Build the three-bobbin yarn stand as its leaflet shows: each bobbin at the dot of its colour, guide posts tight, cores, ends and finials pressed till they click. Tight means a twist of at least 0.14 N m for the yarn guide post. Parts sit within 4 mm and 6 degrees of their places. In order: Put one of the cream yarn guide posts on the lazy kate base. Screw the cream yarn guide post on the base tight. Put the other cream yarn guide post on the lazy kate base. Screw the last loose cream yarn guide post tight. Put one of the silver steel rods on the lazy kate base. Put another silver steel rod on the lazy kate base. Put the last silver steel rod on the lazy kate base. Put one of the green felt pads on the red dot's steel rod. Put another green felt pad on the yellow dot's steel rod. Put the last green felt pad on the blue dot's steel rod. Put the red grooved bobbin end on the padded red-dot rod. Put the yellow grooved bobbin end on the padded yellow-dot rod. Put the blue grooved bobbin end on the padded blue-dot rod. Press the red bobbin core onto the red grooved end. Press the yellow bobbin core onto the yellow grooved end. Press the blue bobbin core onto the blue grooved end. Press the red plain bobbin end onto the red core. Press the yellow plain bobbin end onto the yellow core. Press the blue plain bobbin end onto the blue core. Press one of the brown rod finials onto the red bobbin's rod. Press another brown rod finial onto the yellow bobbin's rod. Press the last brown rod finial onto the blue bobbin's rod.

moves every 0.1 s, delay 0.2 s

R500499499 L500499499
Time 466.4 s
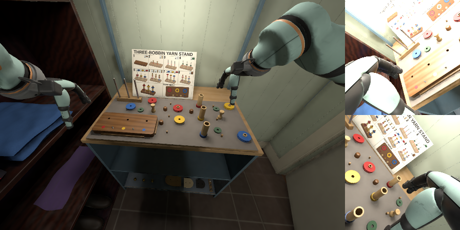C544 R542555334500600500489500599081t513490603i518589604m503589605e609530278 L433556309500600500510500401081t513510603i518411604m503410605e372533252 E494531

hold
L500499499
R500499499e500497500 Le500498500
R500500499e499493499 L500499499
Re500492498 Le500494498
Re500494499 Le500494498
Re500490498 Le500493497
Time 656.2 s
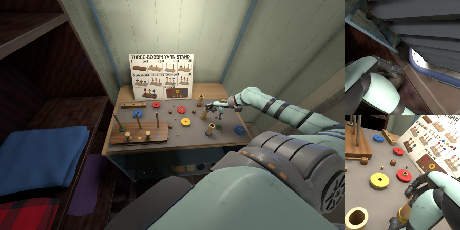C552 R560630352473593474428499570028t513511591i513567591m505536562e614572283 L442743197504596472513472405081t513510603i518411604m503410605e444624170 E464548

R531520503500496499500
R524518502500497499500
R517514501499497499500
R508508500
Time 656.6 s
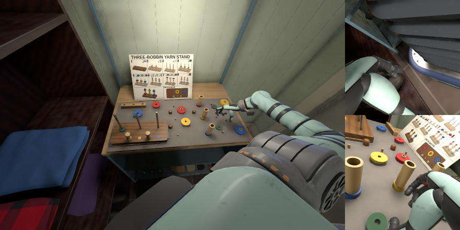C552 R575638353475593472424499565028t513511591i513567591m505536562e612578283 L442743197504596472513472405081t513510603i518411604m503410605e444624170 E464548

hold
hold
hold
hold
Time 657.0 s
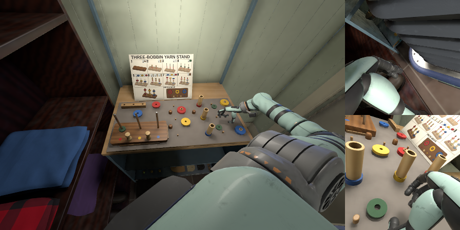C552 R577641354476593471423500564028t513511591i513567591m505536562e611580284 L442743197504596472513472405081t513510603i518411604m503410605e444624170 E464548

hold
hold
R498499500
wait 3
R492506492
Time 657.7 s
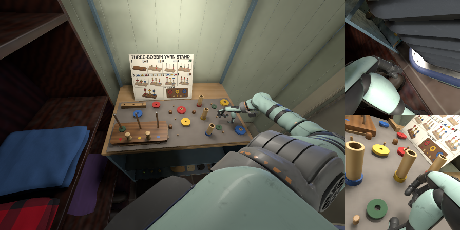C552 R577641354476593471423500564028t513511591i513567591m505536562e611580284 L442743197504596472513472405081t513510603i518411604m503410605e444624170 E464548

R486513485
R487517485
R490520489
R494517495
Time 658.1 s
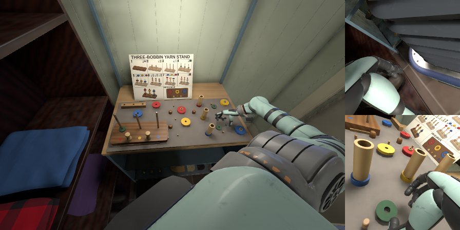C552 R572648348476593471423500564028t513511591i513567591m505536562e611583281 L442743197504596472513472405081t513510603i518411604m503410605e444624170 E464548

R498513499
R499507500
hold
hold
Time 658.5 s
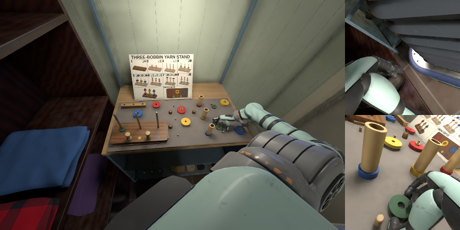C552 R571653348476593471423500564028t514511591i513567591m505536562e609587280 L442743197504596472513472405081t513510603i518411604m503410605e444624170 E464548

Rt499503500i500497501
Rt500506500i501495501
Ri501495500
Ri501495500
Rt500499500i500499500
